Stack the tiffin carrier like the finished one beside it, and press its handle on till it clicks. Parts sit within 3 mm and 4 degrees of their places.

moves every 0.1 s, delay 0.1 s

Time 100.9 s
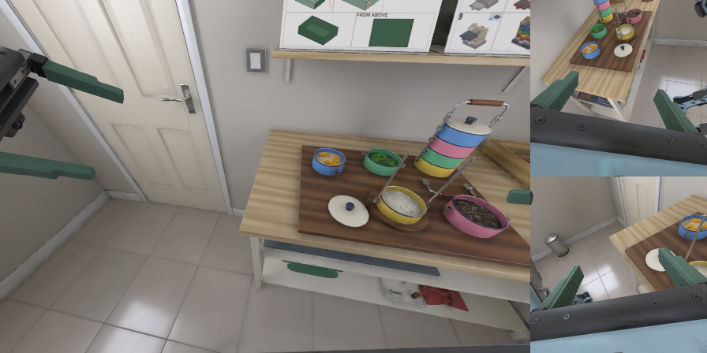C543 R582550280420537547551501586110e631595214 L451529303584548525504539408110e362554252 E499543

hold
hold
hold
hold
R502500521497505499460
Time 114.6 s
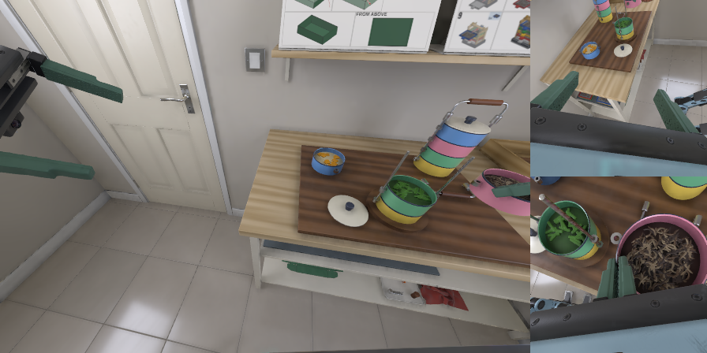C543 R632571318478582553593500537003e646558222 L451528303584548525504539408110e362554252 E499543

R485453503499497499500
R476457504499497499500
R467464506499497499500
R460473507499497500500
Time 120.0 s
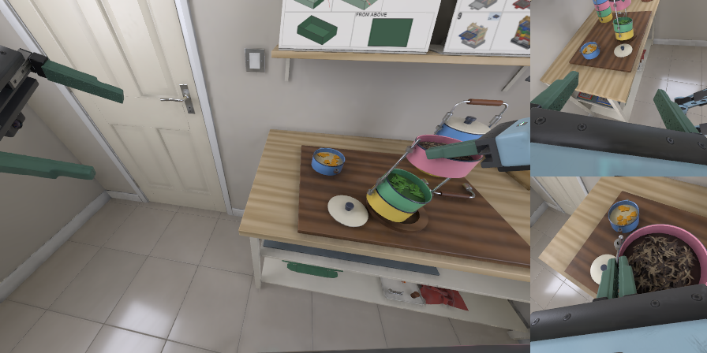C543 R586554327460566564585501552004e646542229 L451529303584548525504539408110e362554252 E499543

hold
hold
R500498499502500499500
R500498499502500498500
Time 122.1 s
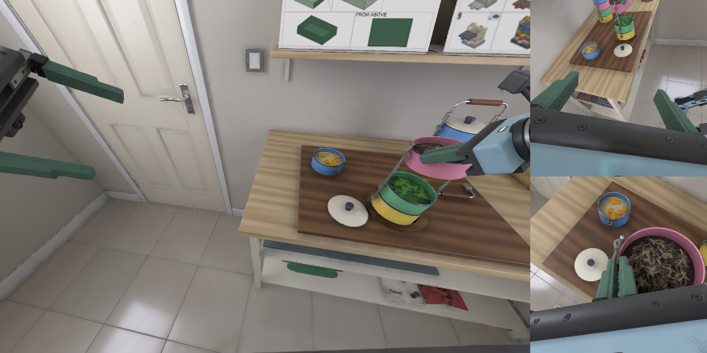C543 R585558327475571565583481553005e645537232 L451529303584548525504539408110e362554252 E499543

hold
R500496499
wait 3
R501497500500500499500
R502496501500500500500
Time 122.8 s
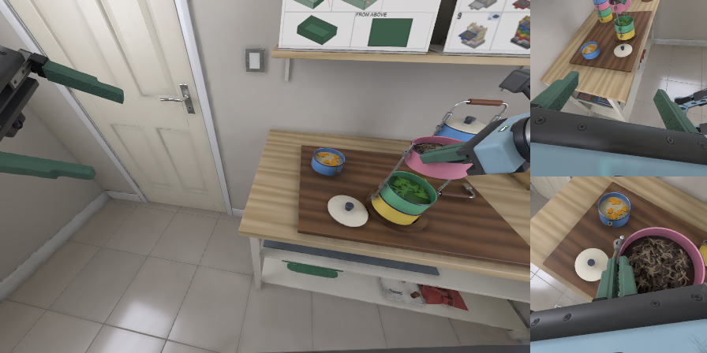C543 R585558326475571565583481553005e645536232 L451529303584548525504539408110e362555252 E499543

R503496501500500501500
R505496501500500501500
R506496502500500501500
R506496503500500501500
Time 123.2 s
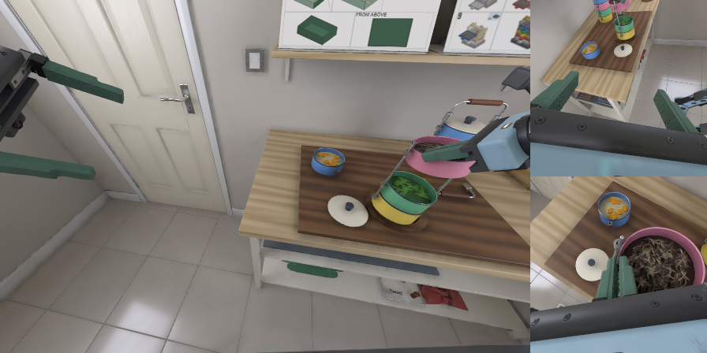C543 R587557327473572564583484553005e645536232 L451529303584548525504539408110e362554252 E499543

R506497503500500501500
R507498502
R507499501
R506499501
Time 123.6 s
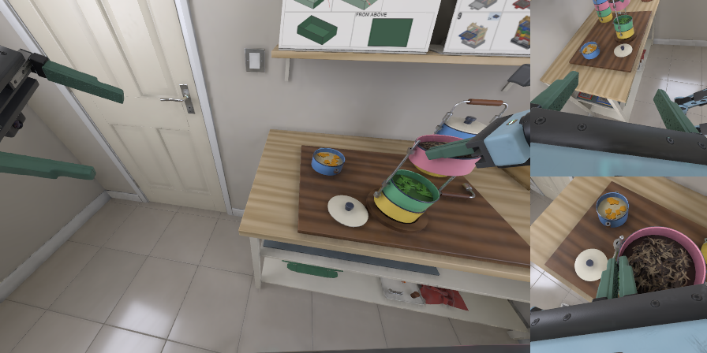C543 R590557329471572563584487553004e646537232 L451529303584548525504539408110e362555252 E499543

R505498502
R504498501
R503498500
R502498500
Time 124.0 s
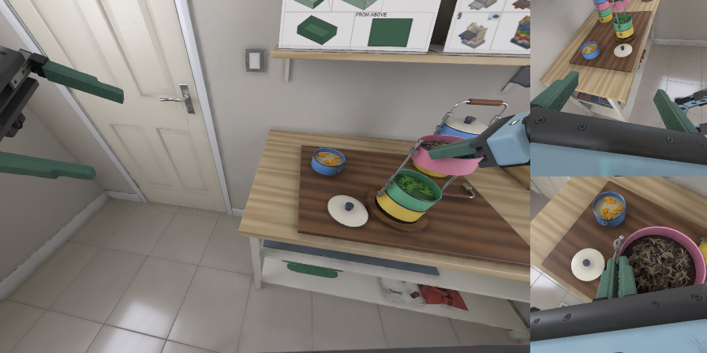C543 R592558330471572563584487553004e646538232 L451529303584548525504539408110e362555252 E499543

hold
hold
R500499499
R500500499
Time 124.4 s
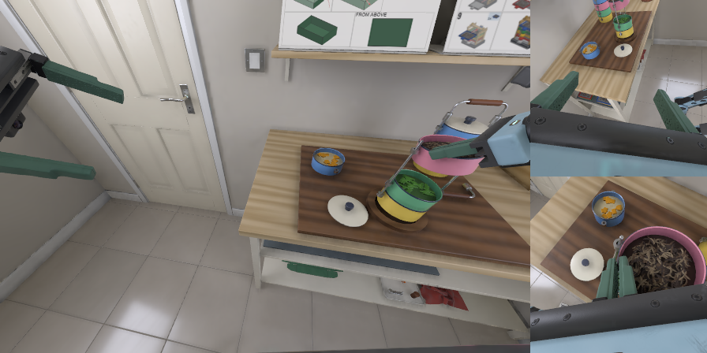C543 R592558330471572563584487553004e646538232 L451529303584548525504539408110e362554252 E499543

R500501499
R499501499
R497501498502500498500
R495500497502500497500
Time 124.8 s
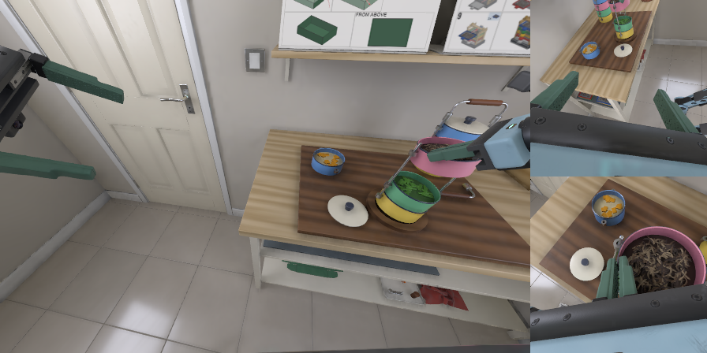C543 R591560330472572563583486553004e646539231 L451529303584548525504539408110e362555252 E499543

R495501497501500497500
R494501497501500497500
R493501497
R494501497
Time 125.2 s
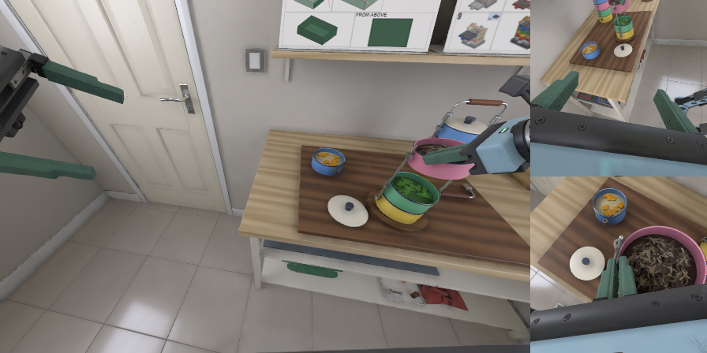C543 R589561328474573564583483553004e646538232 L451529303584548525504539408110e362555252 E499543

R494501497
R494501498500500500500
R495501498
R496501498500500500500
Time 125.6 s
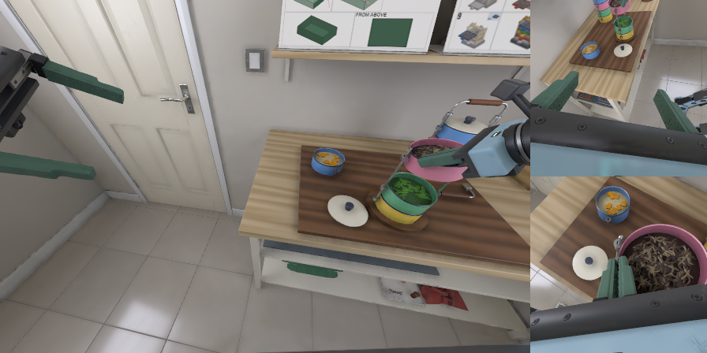C543 R586562327474573563583484553003e646537233 L451529303584548525504539408110e362555252 E499543

R497500499500499501500
R498500499
hold
hold
hold
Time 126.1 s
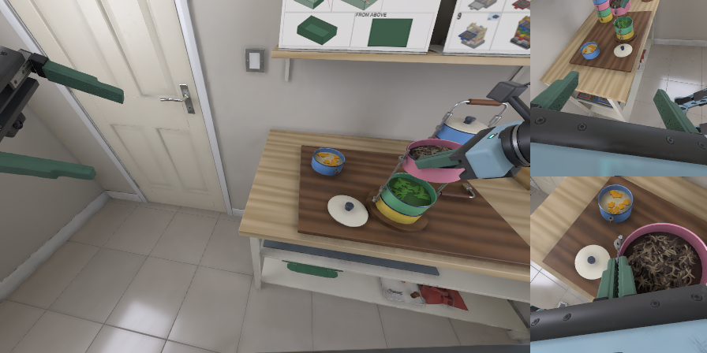C543 R585563327473573562583485554003e645537233 L451529303584548525504539408110e362555252 E499543

hold
R501499500501498500500
R501499500501497500500
R501500501501496500500
R501500502501495500500
R502500502501494500500
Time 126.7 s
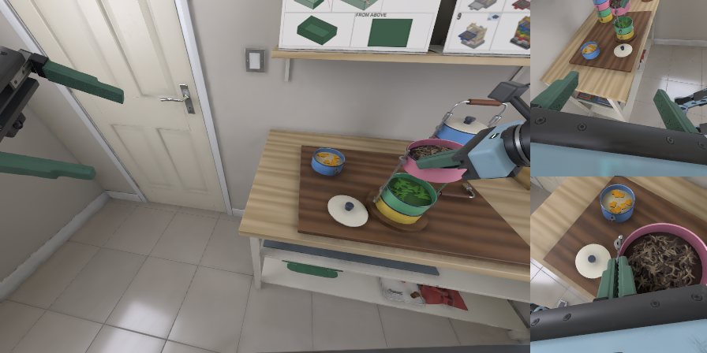C543 R586562327470573561580485558003e646538232 L451529303584548525504539408110e362555252 E499543

R502500501501495500500
R502500501501496501500
R501501501501496501500
R502502501501498502500
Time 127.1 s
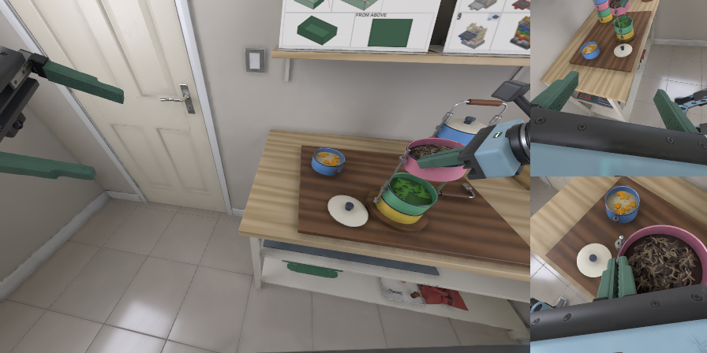C543 R586562328465572560577486562003e646539232 L451529303584548525504539408110e362555252 E499543

R502503500501499503500
R502503501501499504500
R502504501501499505500
R501504501501500504500
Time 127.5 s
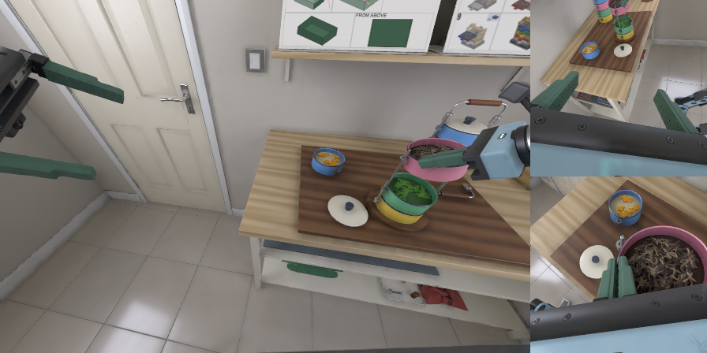C543 R587562328461569560577489563003e646543230 L451529303584548525504539408110e362555252 E499543

R501504501501500503500
R501504502
hold
hold
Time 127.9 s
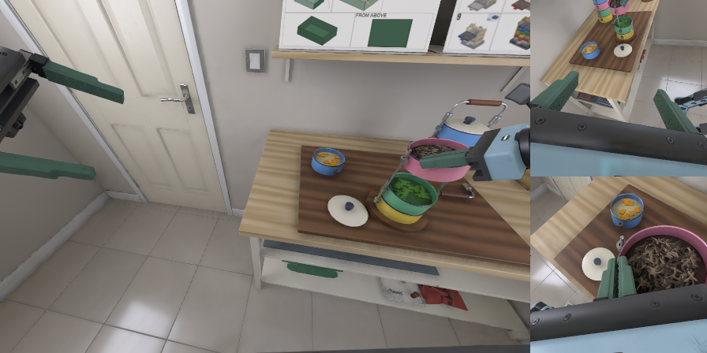C543 R587562327459567561577491563003e647544229 L451529303584548525504539408110e362555252 E499543

R500504501501500499500 L521505506505502501460
R500504501501501498500 L541511512509504501460
R500502501502502498500 L550513514511505501460
R500501500502503498500 L549513513511504501460
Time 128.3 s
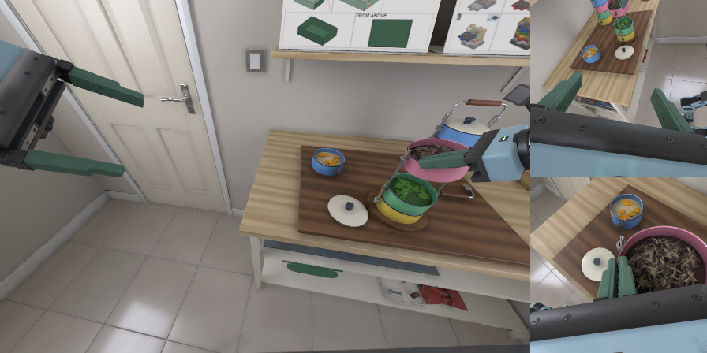C543 R586562327461567563578488562003e647544229 L465532307585547526499549413079e368558262 E499543

R500501499502503498500 L548512512511504501470
R500500498502502497500 L547512512511505501500
R500500499502502498500 L548512512512505501500
R500499499501502498500 L548513512511504501500
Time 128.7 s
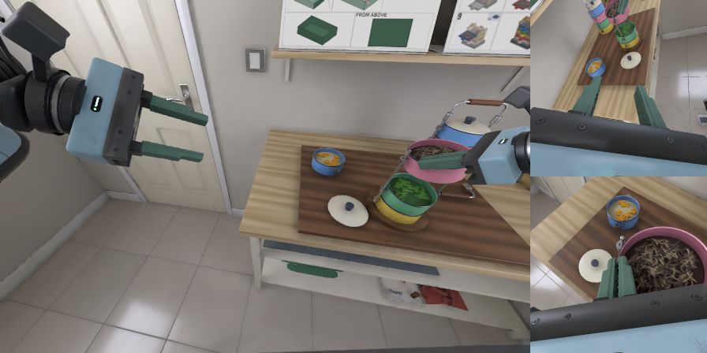C543 R586562327464566566579485559003e647545228 L483537311586544527493561421049e381561277 E499543

L547513512511504502500
L548512512511504501500
L547512512511504501500
L547513512511504501500
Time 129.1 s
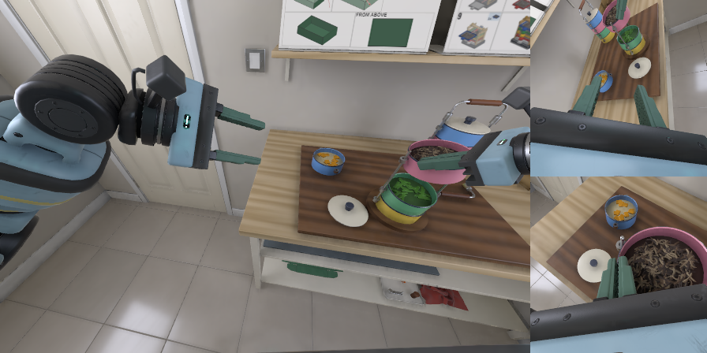C543 R586562326465567566580484558003e646545228 L504543316587541528487573433049e397564287 E499543

L547513513512504501500e535503516
L548513513512505501500
L548512512511505501500
L547513512510504501500
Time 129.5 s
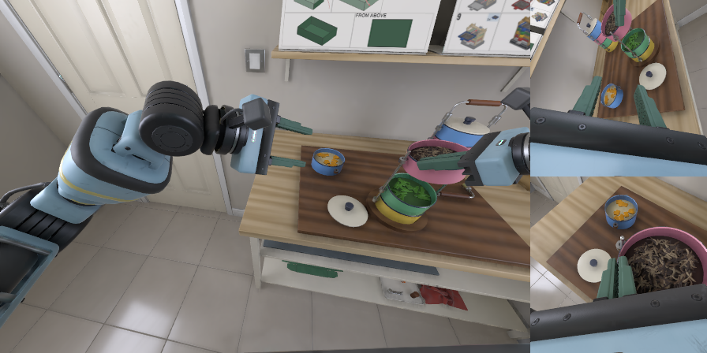C543 R586563327465567566580484558003e646545229 L528549322588538529480584450049e413566294 E499543

L547513512511504501500
L548513512511504502500e538500508
L548513513511504502500e538498506
L547512513511504501500e539498503
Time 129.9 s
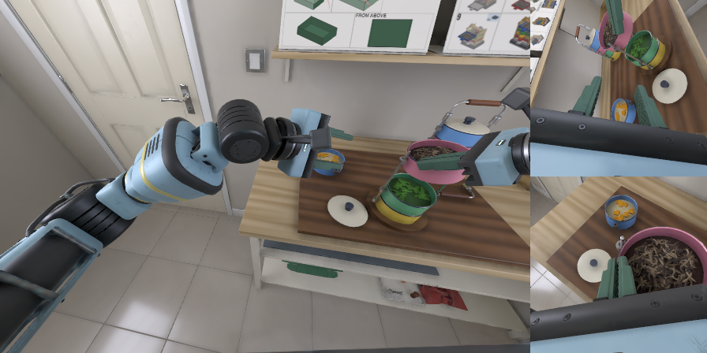C543 R586562326465567566580484558003e647545229 L547554326589536529475590464049e431567298 E499543

L547512512511504501500e539498501
L548513512511505501500e541496500
L547513513511505501500e541495498
L544512512511504501500e540494496
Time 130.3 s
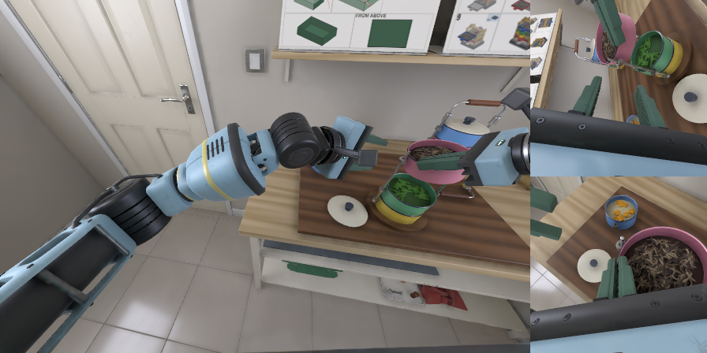C543 R586562327465566566580484558003e647545229 L568560331590532528472594482049e449565298 E499543

L527507508e525496497
L509502504502500500500e508498499
L499500502
hold
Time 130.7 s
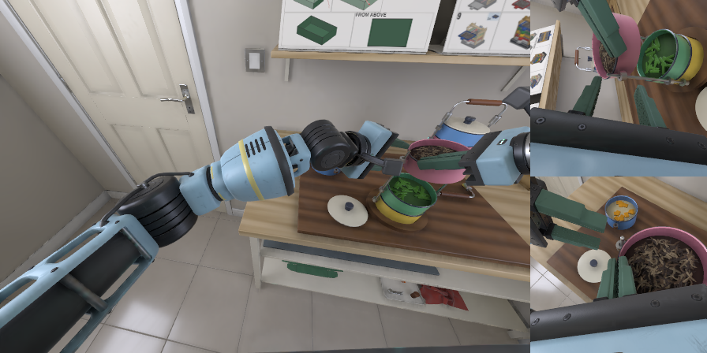C543 R586562326465566566580484558003e646545229 L577562334591531528471595491049e455563297 E499543

hold
hold
L508502502500501500494
L515504503500502500500
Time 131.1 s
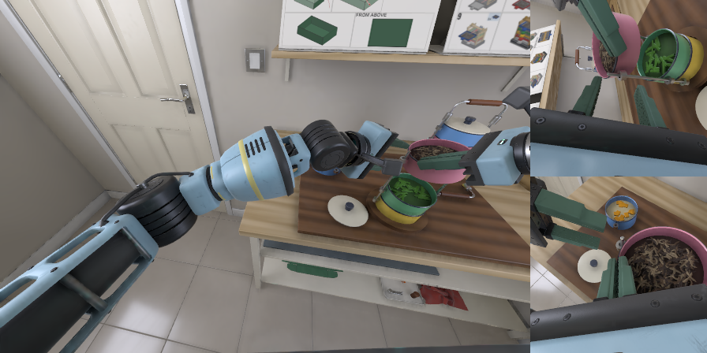C543 R586562326465566566580484558003e647545229 L578562334591531528471595491043e456563297 E499543

L518504503500502500500
L515504503500502500500
L510503502
L506502502
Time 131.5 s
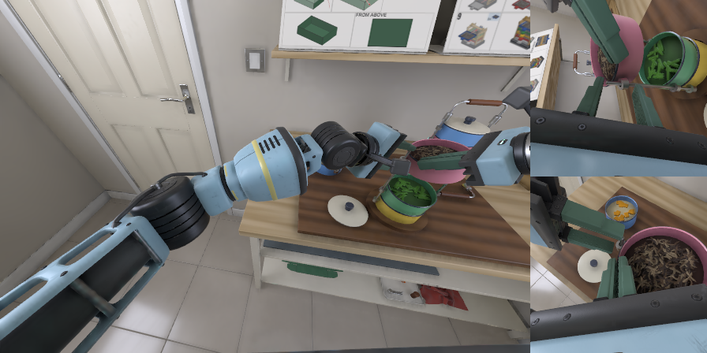C543 R586562326465566566580484558003e646545229 L584564335592531525470595491043e463562295 E499543

L504501501
hold
L500500500
hold
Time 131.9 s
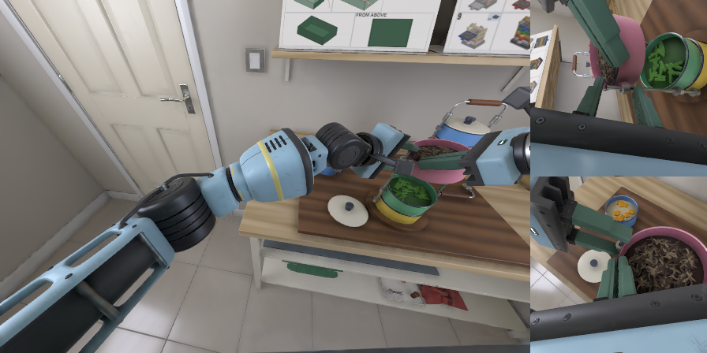C543 R586562326465566566580484558003e647545229 L586564336592531525470595492043e464562295 E499543

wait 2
R501499500 L500500500500500500484
R501498500501500500500 L500499500
R501497500501500501500
R501498499500500502500 L501501499
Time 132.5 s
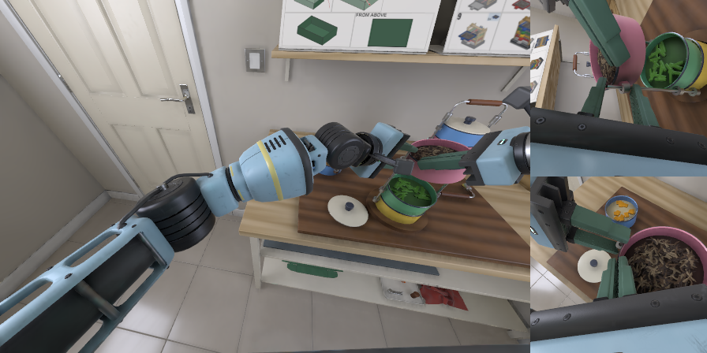C543 R586562327465566567580484558003e647545228 L585564336592531525471595492029e464562295 E499543

R502498500500500502500 L502501499
R502497500 L502500499
R501497500501500501500
L501501500
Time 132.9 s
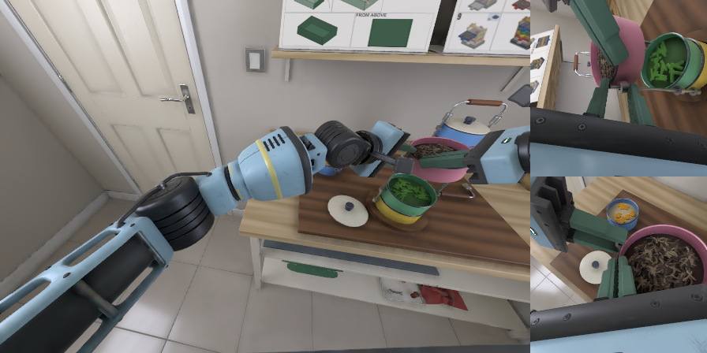C543 R586561327463565567580487558003e647546228 L585563335592531525471595492027e464562295 E499543

hold
hold
hold
L501499500500500500509
L501498500
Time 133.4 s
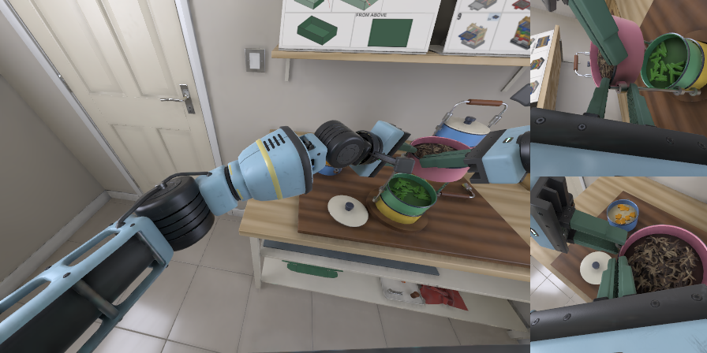C543 R586561327462564567580487558003e647546228 L585563335592531525470595491035e464562295 E499543

L495496498
L487494496
L478492494e476498507
R501499500500501500500 L472490492
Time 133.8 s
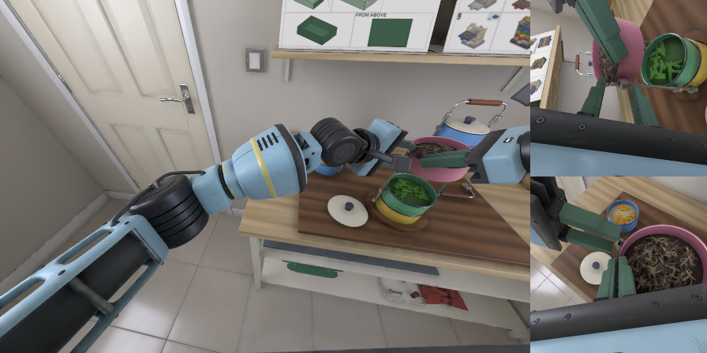C543 R586561327462564567580487558003e647546228 L580561334592531525471595491036e458562297 E499543

R501497500500501502500 L466489491
R501495499500500503500 L464489490
R501493499500500504500 L466488490
R501493500500500504500 L470490491
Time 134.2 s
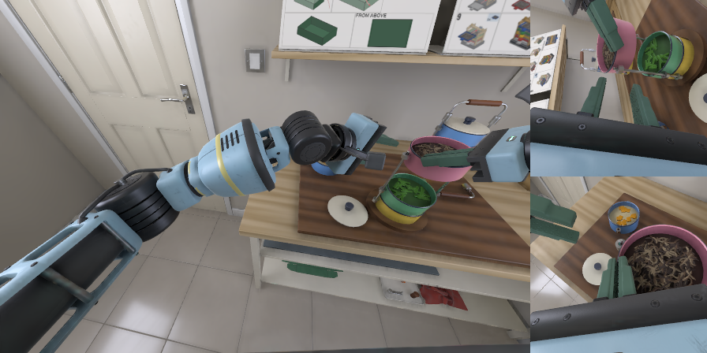C543 R586559326460563566581491558003e647547227 L565556330592531525471595491036e443563299 E499543

R501493500500500504500 L483494494
R501492500500500505500 L495498498500500501500
R501492500501500505500 Le499496501
R501493500501501504500 L500500500500500500500
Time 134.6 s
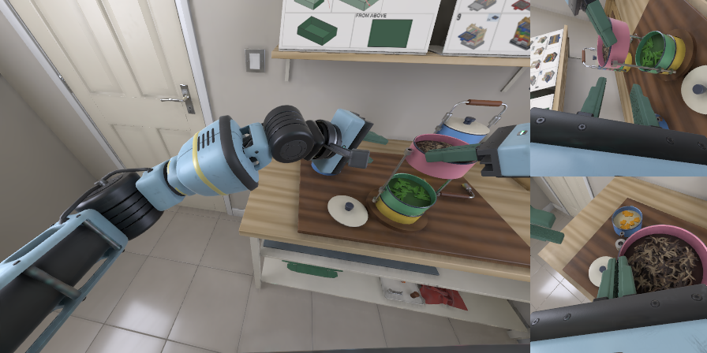C543 R586556327455560566581497558003e647548227 L560554329592531525470595491036e438562299 E499543

R501492500500501503500
R500492500500500502500
R500493500
R500495500500500501500
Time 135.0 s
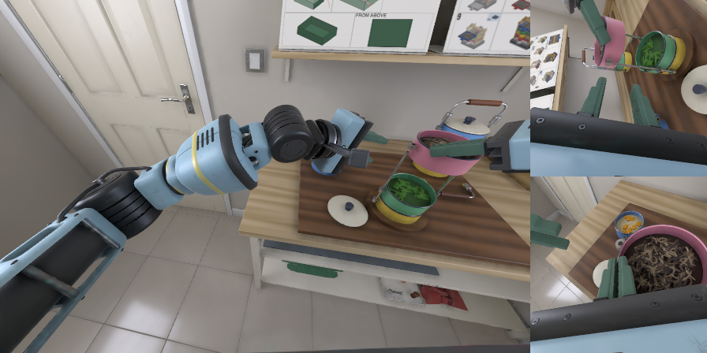C543 R587553327453558566582500558003e647548227 L560554329592531525470595491036e438562299 E499543

hold
hold
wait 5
R500490499
R500479499500500500500
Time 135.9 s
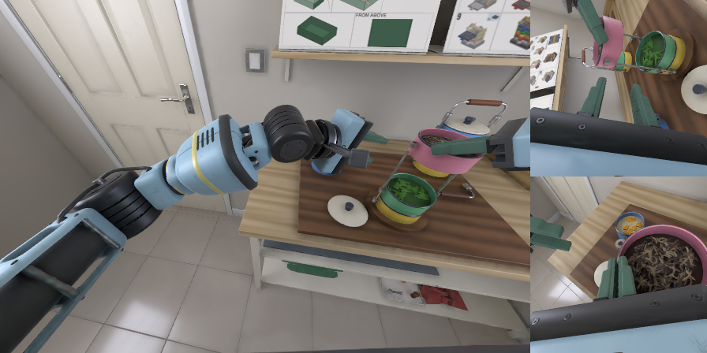C543 R587551326453558566582501558003e647547227 L560554329592531525470595491036e438562299 E499543

R504472499
R510473497 L500500500
R526483491500499500500
R541494485500498500500
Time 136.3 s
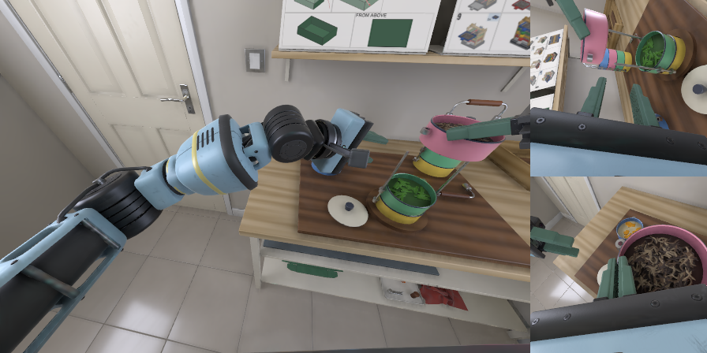C543 R590541325453559566582501558003e647545227 L560554329592531525470595491036e438562299 E499543

R549501483e500529485
R551503482501498499500
R550504482
R548506483500499499500
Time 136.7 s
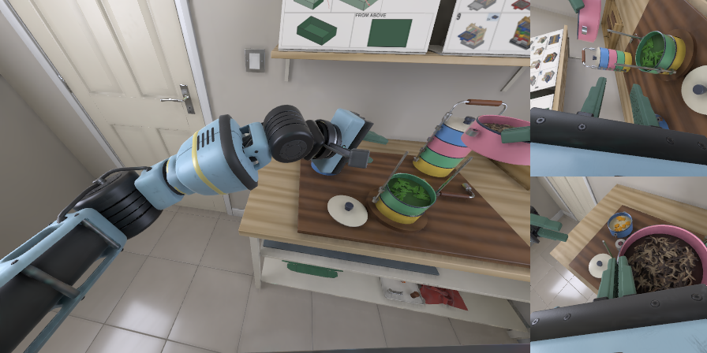C543 R611542318451558565580501560003e646557222 L560554329592531525470595491036e438562299 E499543

R542518486500499499500
R534531488500499499500
R521543493500499499500
R509550497
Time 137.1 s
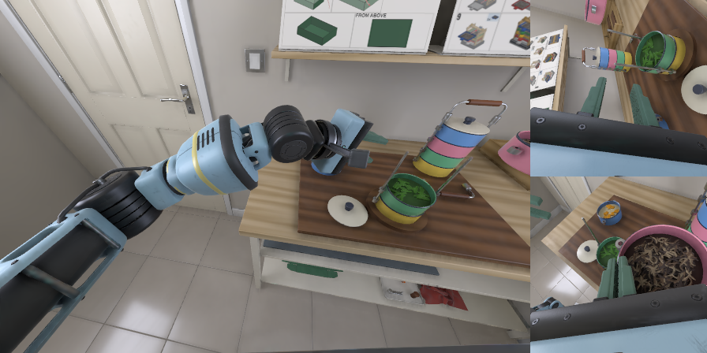C543 R629554312451559564579500561003e644568218 L560554329592531525470595491036e438562299 E499543

R503553499
R502552499
R503552498
R503551498e490519487
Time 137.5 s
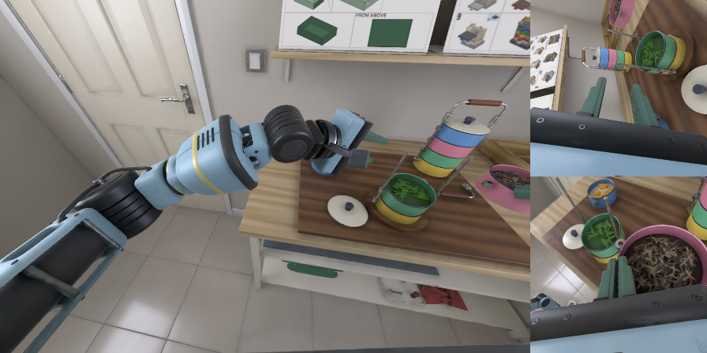C543 R630575312451559564579500561003e639581212 L560554329592531525470595491036e438562299 E499543

R502546499
R501541499
R500533500500499499500
R500526500
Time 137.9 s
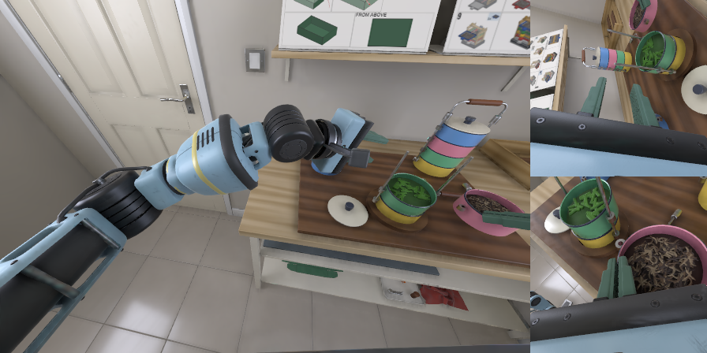C543 R630594312451559564579500561003e635587207 L560554329592531525470595491036e438562299 E499543

R500517500
R500512499500501500519
hold
R500501500500500500500
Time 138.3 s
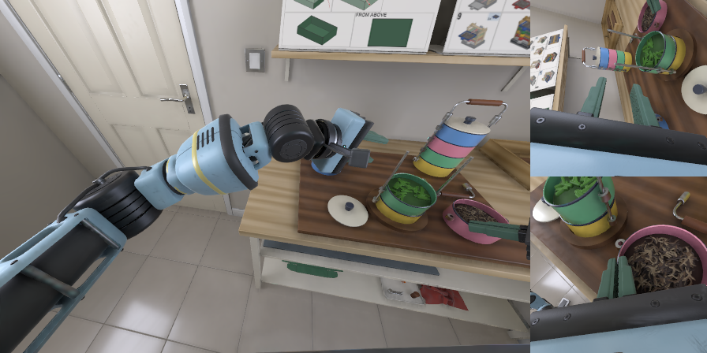C543 R630601312451559564579500561013e633589207 L560554328592531525470595491036e438562299 E499543

hold
hold
hold
R502487496
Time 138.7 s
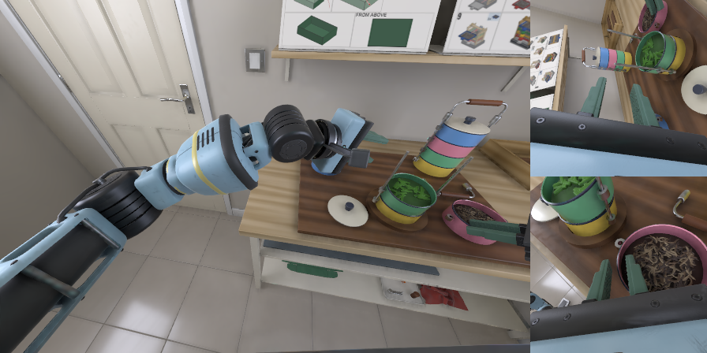C543 R630601312451559564579500561022e634589207 L560554329592531525470595491036e438562299 E499543

R503473494500500500507
R495466496499500498500
R483468501498499497500
R469476507496499495500
